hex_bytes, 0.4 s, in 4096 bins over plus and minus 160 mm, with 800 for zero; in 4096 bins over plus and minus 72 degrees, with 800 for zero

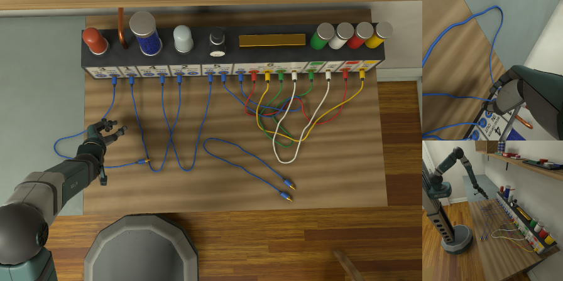R -277 1177 198, 62 63 47, -78 40 48, 14, tips 15 26 125, 15 67 125, 7 43 74. Base. Camera 1276, 1 99 13, 100 -1 0

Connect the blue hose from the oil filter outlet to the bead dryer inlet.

AC952083C841968B2ADA0800800800800800800800800800800800800
